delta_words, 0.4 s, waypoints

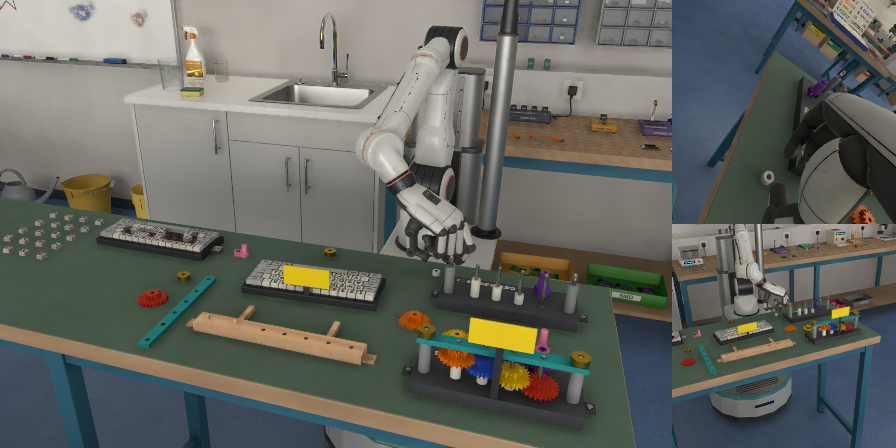R 226 632 1166, 3 100 -3, 88 -4 -47, 23, tips 23 34 156, 24 93 157, 9 62 105, -14 57 94, -30 56 85. Base. Camera 1513, 0 41 91, 100 0 0

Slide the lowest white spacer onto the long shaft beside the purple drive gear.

R down 10 away 3 ccw 1 close 4t501503499i500498500m500500500r500500500l500499500 B500500500
